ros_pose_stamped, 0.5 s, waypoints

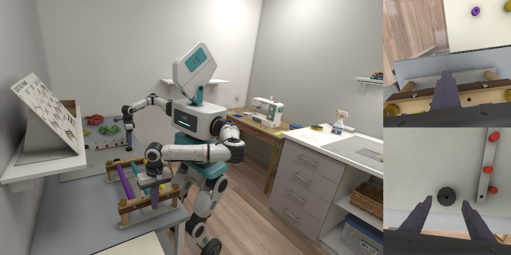R 288 -444 62, 0 0 -100, -29 -96 1, 65. L 507 242 98, 0 0 -100, 98 -21 0, 0. Base. Camera 865 800 709, -65 -67 -35, -73 68 7
right_pose: {position: {x: 0.2881, y: -0.4442, z: 0.0619}, orientation: {x: 0.989, y: -0.149, z: -0.002, w: 0.002}}
right_gripper: {position: 0.0655}
left_pose: {position: {x: 0.5067, y: 0.2419, z: 0.0978}, orientation: {x: -0.779, y: -0.627, z: 0.001, w: 0.001}}
left_gripper: {position: 0.0000}
base: {forward: 0.0000, left: 0.0000, turn_left: 0.000}

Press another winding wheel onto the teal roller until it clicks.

right_pose: {position: {x: 0.2908, y: -0.4439, z: 0.0226}, orientation: {x: 0.989, y: -0.149, z: 0.003, w: -0.002}}
left_pose: {position: {x: 0.5067, y: 0.2418, z: 0.0977}, orientation: {x: -0.779, y: -0.627, z: 0.001, w: 0.001}}
left_gripper: {position: 0.0005}
